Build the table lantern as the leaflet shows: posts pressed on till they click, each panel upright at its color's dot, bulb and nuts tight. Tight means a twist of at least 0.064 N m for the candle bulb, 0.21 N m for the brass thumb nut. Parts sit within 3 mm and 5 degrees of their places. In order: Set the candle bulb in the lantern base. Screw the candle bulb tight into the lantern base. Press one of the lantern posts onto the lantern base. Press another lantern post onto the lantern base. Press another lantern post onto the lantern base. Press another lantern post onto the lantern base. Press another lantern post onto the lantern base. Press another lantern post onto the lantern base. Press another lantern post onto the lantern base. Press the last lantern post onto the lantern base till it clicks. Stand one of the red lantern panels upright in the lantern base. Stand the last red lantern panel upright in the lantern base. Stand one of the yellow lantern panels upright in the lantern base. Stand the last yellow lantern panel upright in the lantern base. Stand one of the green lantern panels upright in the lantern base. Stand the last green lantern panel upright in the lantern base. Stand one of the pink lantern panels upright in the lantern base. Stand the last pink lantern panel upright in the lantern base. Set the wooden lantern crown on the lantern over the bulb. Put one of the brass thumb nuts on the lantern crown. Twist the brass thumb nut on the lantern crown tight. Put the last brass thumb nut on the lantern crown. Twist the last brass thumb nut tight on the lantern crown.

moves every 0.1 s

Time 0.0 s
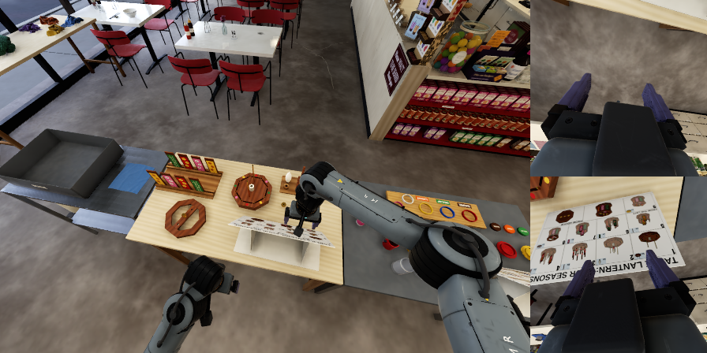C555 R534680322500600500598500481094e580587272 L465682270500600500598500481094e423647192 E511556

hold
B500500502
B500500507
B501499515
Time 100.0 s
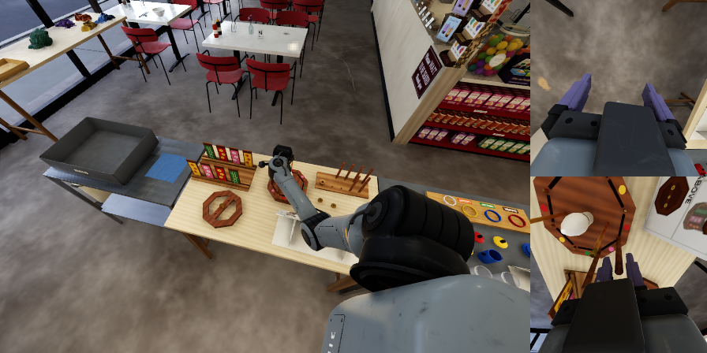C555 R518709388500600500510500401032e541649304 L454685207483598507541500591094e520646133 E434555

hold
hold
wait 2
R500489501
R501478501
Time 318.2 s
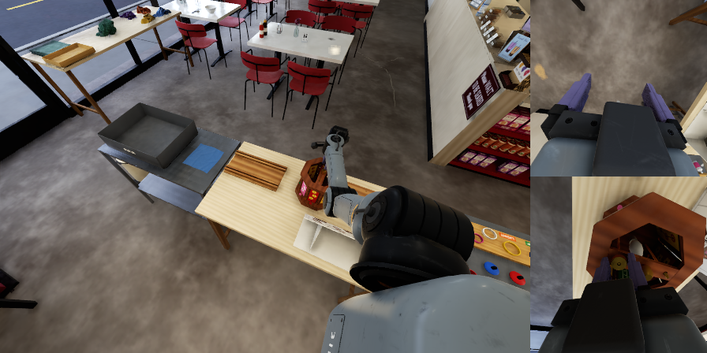C555 R580706410501600500514500401033e560642323 L455686206483598507541500591094e520648133 E434555

R500500500500448500500
R500500501500448500500
R500500500500448501500
R500500500500447501500
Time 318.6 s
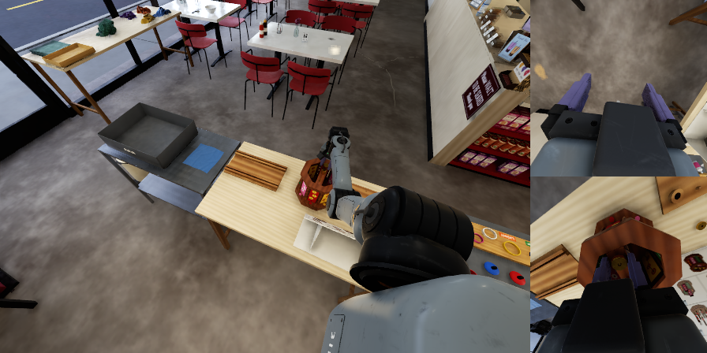C555 R580706410500600500582500442033e562642322 L455686206483598507541500591094e520648133 E434555

R500500500500447500500e510495503
R500500500500448500500
R501500500500448500500
R500500500500447500500
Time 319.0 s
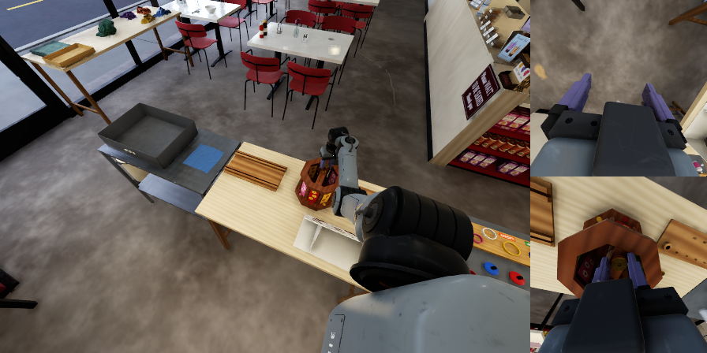C555 R580707410500600500598500520033e567640323 L455687206483598508541500591094e520648133 E434555

R500500500500448500500
R500500500499448500500
R500500500499447500500
R500500501500447501500
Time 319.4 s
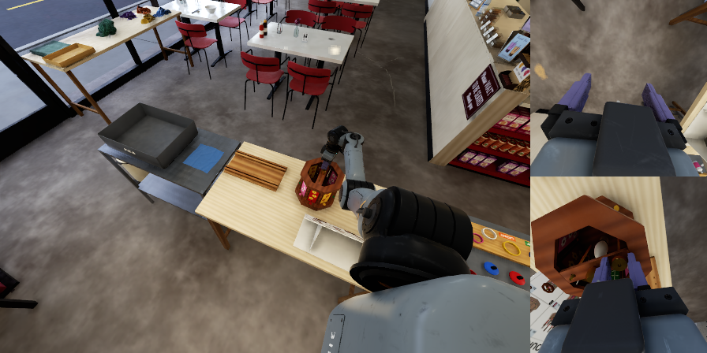C555 R580707410501600500552500586033e572636327 L455687206483598508541500591094e520648133 E434555

R500500500500448501500
R500499500500448500500
R500500500500447500500
R500500500499448500500
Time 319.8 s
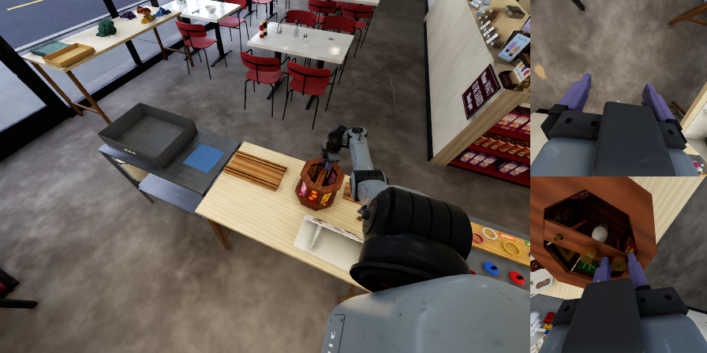C555 R580707410500600500473500596033e579629332 L455687206483598508541500591094e520648133 E434555

R500500500499448500500
R500499500500447501500e508488508
R500500499500447501500
R500501499500448500500
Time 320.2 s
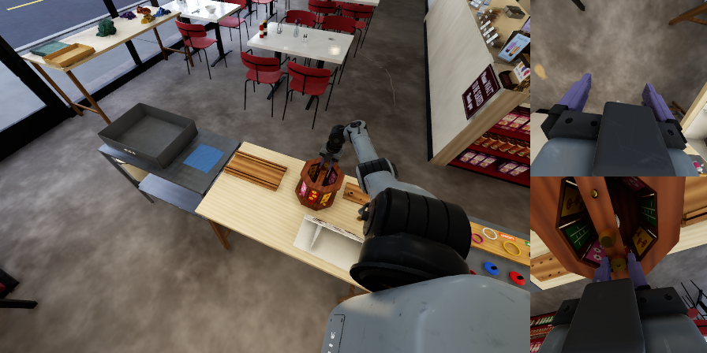C555 R580707410500600500411500546033e583623336 L455687206483598507541500591094e520648133 E434555

R500499501500451500500
R500499501500470500500
R500500500500490500500
hold
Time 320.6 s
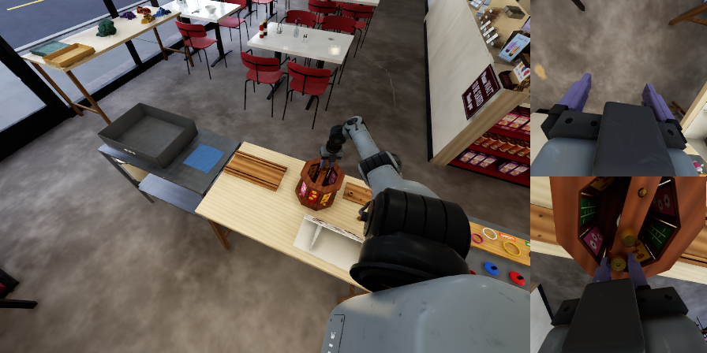C555 R580706410500600500400500500033e585619338 L455687206483598507541500591094e520648133 E434555

hold
R500500500500501500467
R500500500
hold
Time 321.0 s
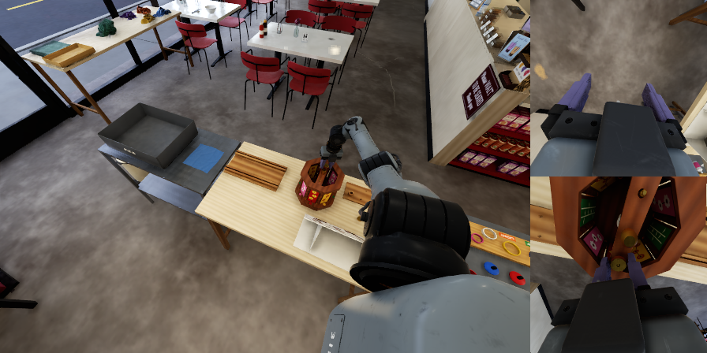C555 R580706410500600500400500501033e585619338 L455687206483598507541500591094e520648133 E434555

hold
hold
hold
R499500500500503501500
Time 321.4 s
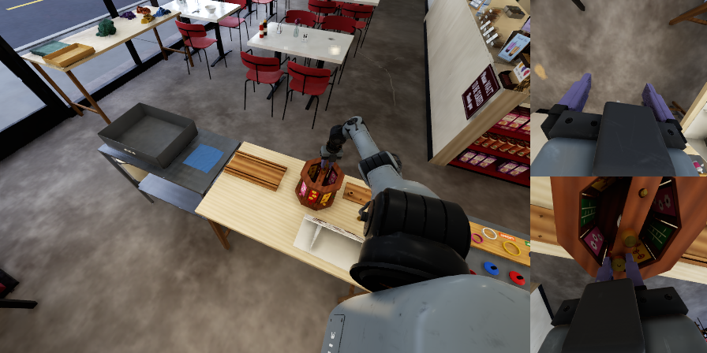C555 R580706410501600500400501501026e585619338 L455687206483598507541500591094e520648133 E434555

R499500500500522501500e497507496
R499500500500543500500
R499500501500552500500
R499500501500553500500
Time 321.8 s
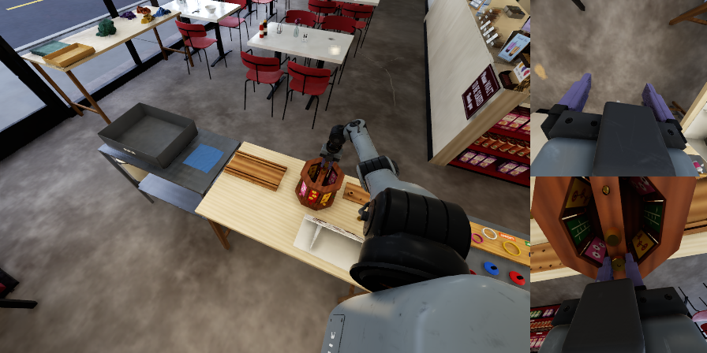C555 R580706410500600500415500552025e583622336 L455687206483598507541500591094e520648133 E434555

R500500501500553500500e491515491
R500500500500553500500
R500500500500553500500
R499500500500553500500
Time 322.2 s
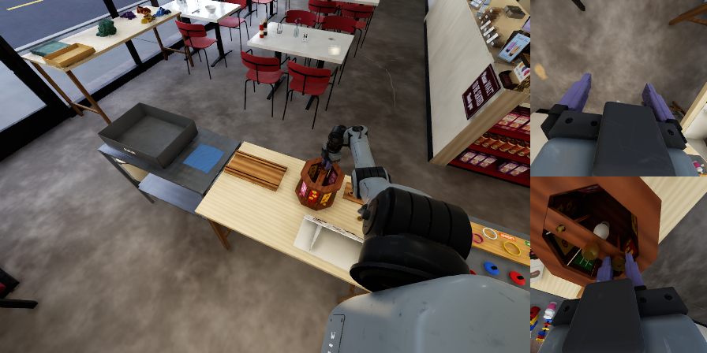C555 R580706410500600500479500598025e579629332 L455687206483598507541500591094e520648133 E434555

R500500500500553500500
R500500500500553500500
R500500500500553500500
R500500500500553500500
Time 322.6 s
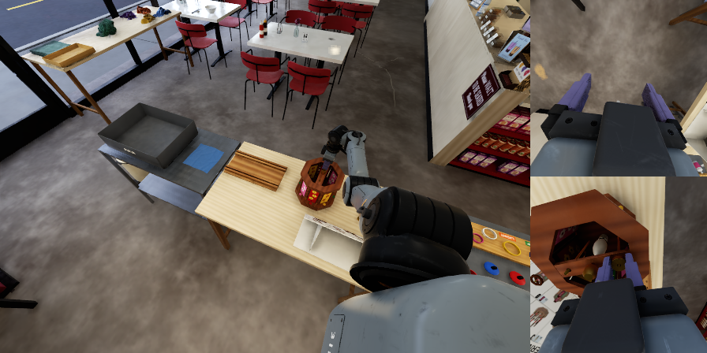C555 R580707410500600500557500582025e573635328 L455687206483598507541500591094e520648133 E434555

R499500500500553500500
R499500500500553500500
R499500500500553500500
R499499499500553500500
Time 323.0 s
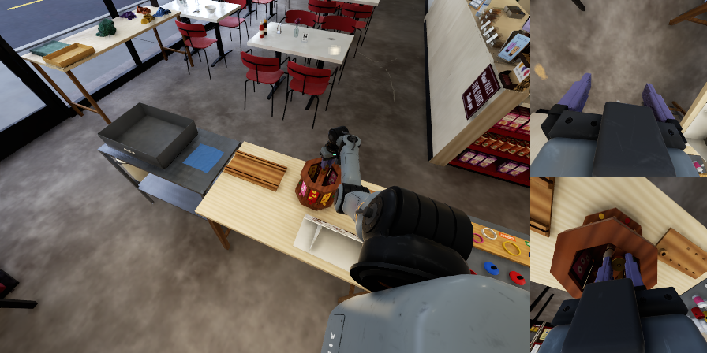C555 R580707410500600500599500515025e567640324 L455687206483598507541500591094e520648133 E434555

R499499499500553500500
R499500500500553500500
R499500500500553500500
R499499500500553500500
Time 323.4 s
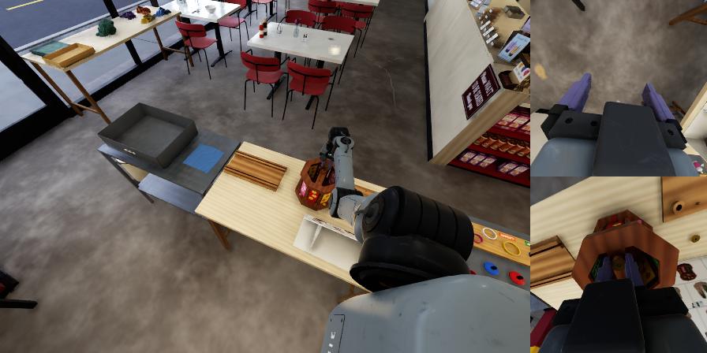C555 R580707410500600500579500438025e563642322 L455687206483598507541500591094e520648133 E434555

R498499500500553500500
R498499500500553500500
R498500500500553500500
R498500500500553500500
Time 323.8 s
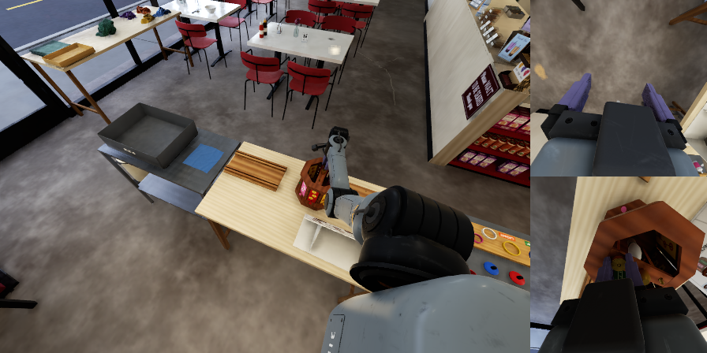C555 R580707410500600500509500400025e560642323 L455687206483598507541500591094e520648133 E434555

R498499500500552500500
R498499500500553500500
R498500501500553500500
R498500501500553500500
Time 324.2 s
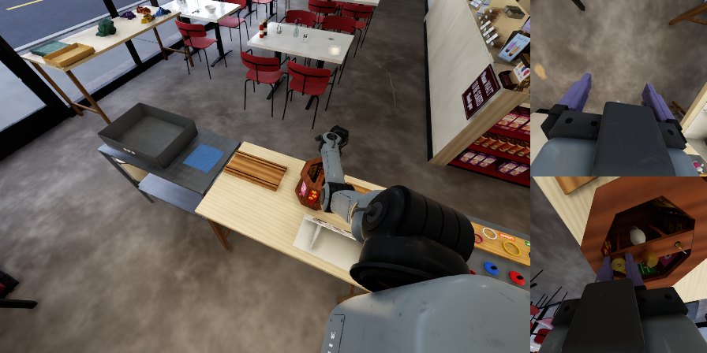C555 R580707410500600500434500425025e557639327 L455687206483598507541500591094e520648133 E434555

R498499501501553500500
R499500501501549500500
R499499501500530500500e495494507
R499499501500511500500
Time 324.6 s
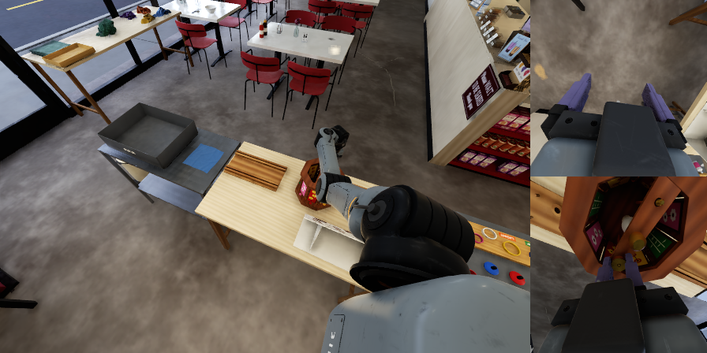C555 R580707410500600500402500481025e554635332 L455687206483598507541500591094e520648133 E434555

hold
hold
R499499501500516500500
R499499501500532500500
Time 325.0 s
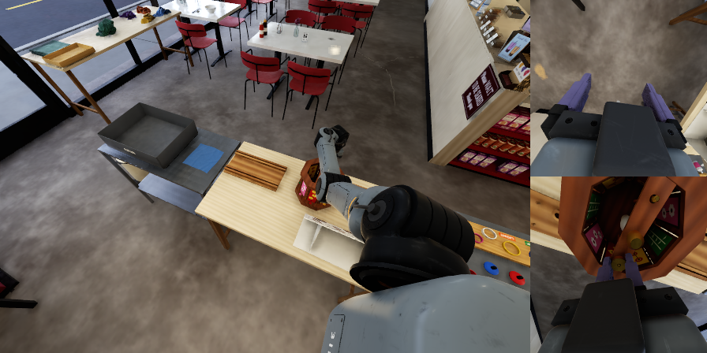C555 R580707410500600499400500492025e553634333 L455687206483598507541500591094e520648133 E434555

R499499501501537500500
R499499501501535500500
R499499501500523500500
hold
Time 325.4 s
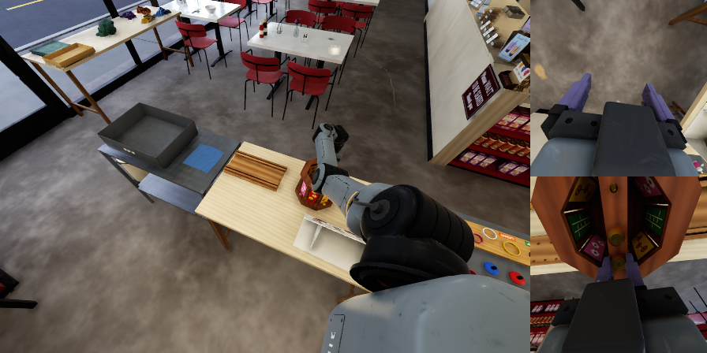C555 R580707410500600500407500537026e550630337 L455687206483598508541500591094e520648133 E434555

hold
R499499500500501500518
hold
hold
hold
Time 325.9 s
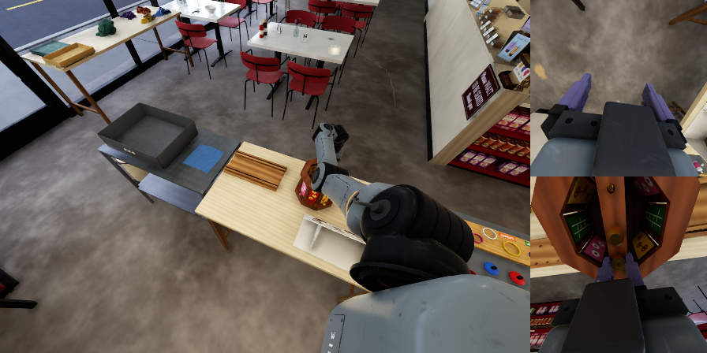C555 R580707410500600500408500538028e550630337 L455687206483598507541500591094e520648133 E434555

R499499500500501500500
hold
hold
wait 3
R501500500
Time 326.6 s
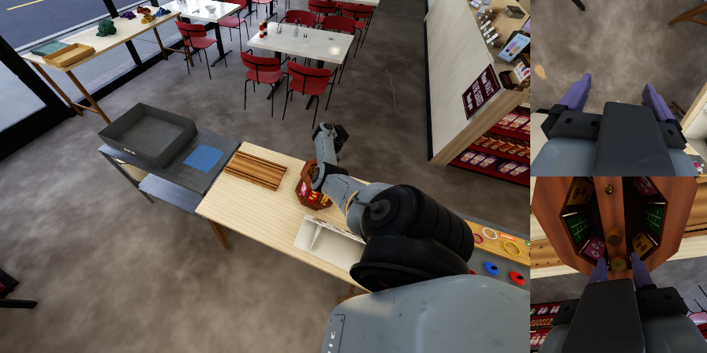C555 R580706410500600500408500539044e550630337 L455687206483598507541500591094e520648133 E434555

hold
hold
hold
R500500501500487500500
R500500501500474500500
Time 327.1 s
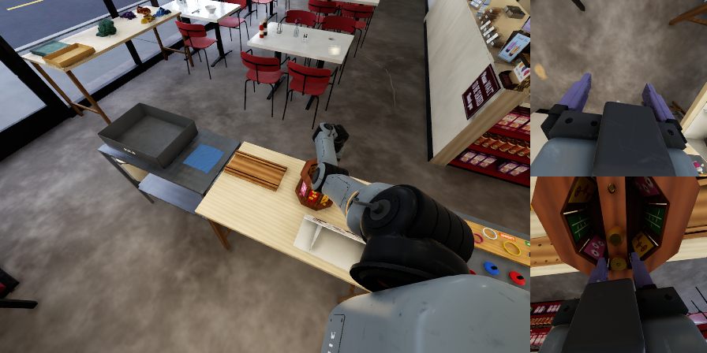C555 R580706410500600500405500531044e551630337 L455687206483598507541500591094e520648133 E434555

R500501499500469500500e507512488
R500499499500471500500
R500491499500482500500
R502482501
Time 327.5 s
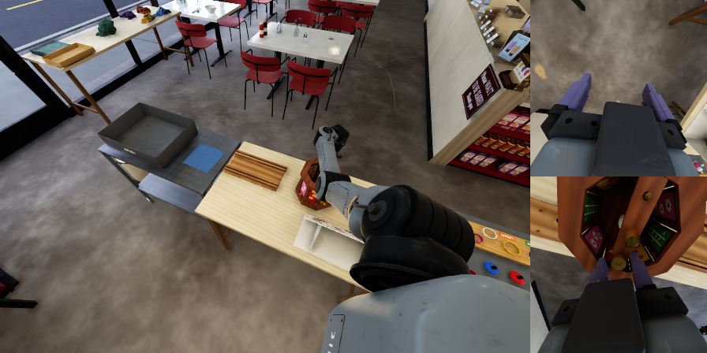C555 R580705410501600500400501493044e554635333 L455687206483598507541500591094e520648133 E434555

R510482499500497501500
R520487496500495501500
R532492494500490500500
R540496492500484500500
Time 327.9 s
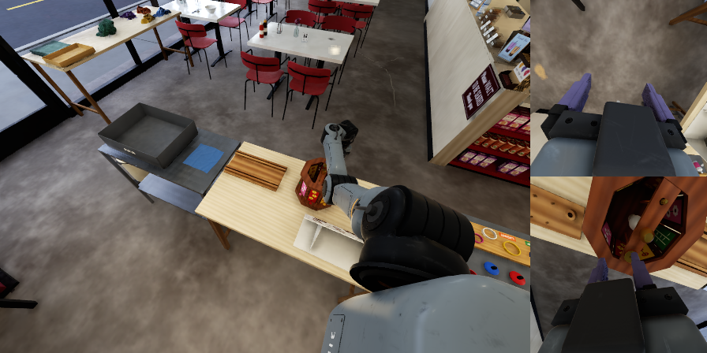C555 R588699409500600500401500483044e560636331 L455687206483598507541500591094e520648133 E434555

R543501489500482500500
R542507486500482500500
R540513484500481500500
R537517482500481500500
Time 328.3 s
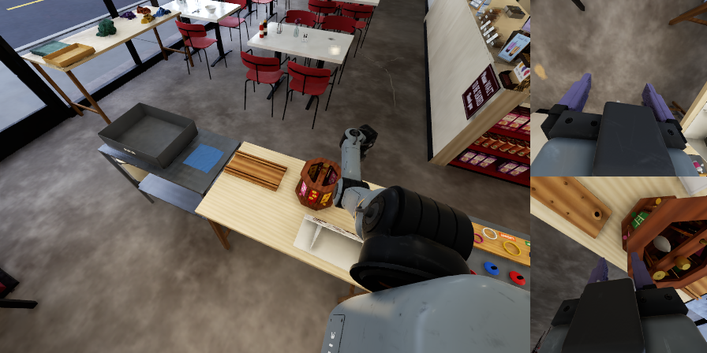C555 R607701403500600500410500456044e568637327 L455687206483598508541500591094e520648133 E434555

R533521479500482499500
R530525477500482499500
R525528474500482500500
R521528473500481500500
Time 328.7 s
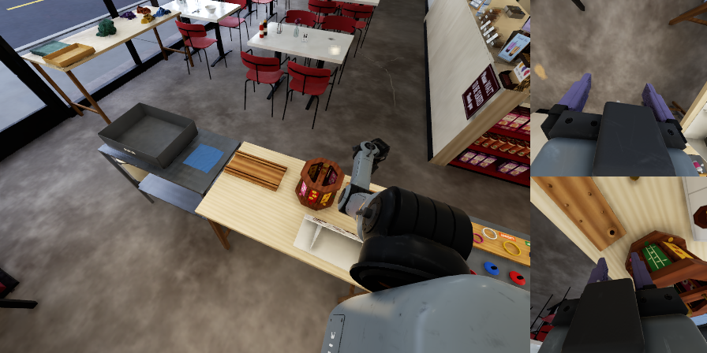C555 R620712393500600500426500432044e571640322 L455687206483598508541500591094e520648133 E434555

R516529471500481500500
R513530470500482500500
R510531468500482499500
R507530467501482499500
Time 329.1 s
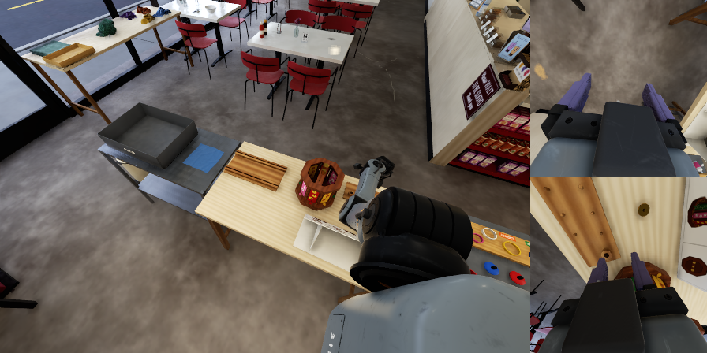C555 R627725379500600499449500414044e572645313 L455687206483598507541500591094e520648133 E434555

R505529466501482500500
R504529466500481500500
R503529467500481500500
R501530469500483500500
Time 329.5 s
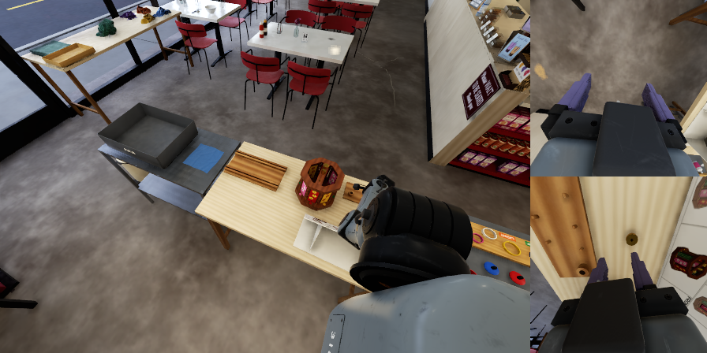C555 R628739364500600500476500403044e571650303 L455687206483598507541500591094e520648133 E434555

R500529477500489500500
R500524488
R501513496500499500500
hold
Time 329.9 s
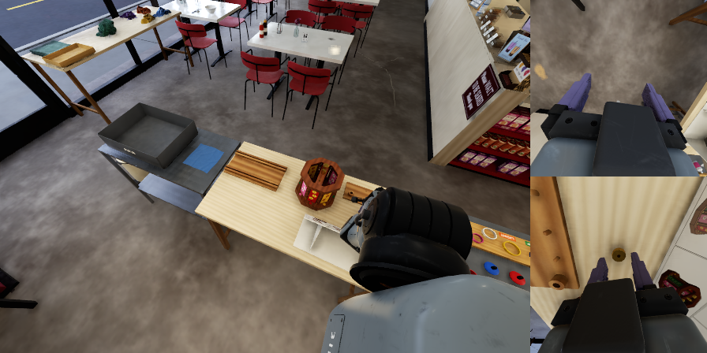C555 R628749357500600500486500401044e572650301 L455687206483598507541500591094e520648133 E434555

hold
hold
R500507500
R501514500
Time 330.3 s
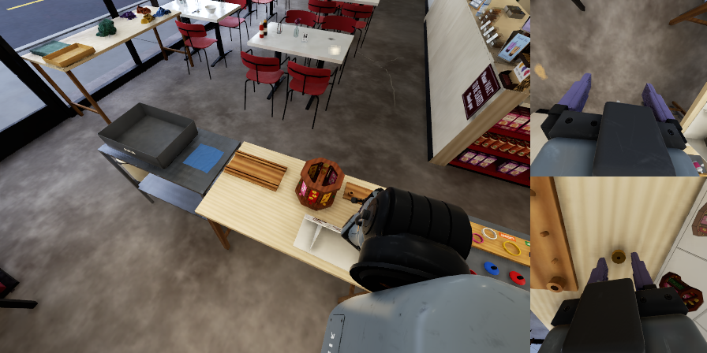C555 R629751357500600500486500401044e573649302 L455687206483598507541500591094e520648133 E434555

R501515500
R499514501
R499509500
hold
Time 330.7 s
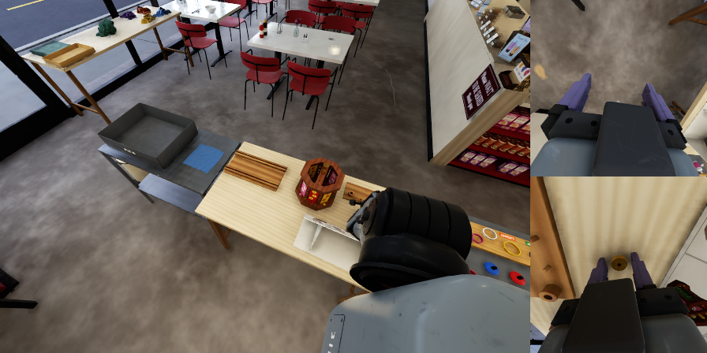C555 R628756357500600500486500401044e577647306 L455687206483598508541500591094e520648133 E434555

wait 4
R500500500500500500460
R500500500500500500460
R500500500500500500460
hold
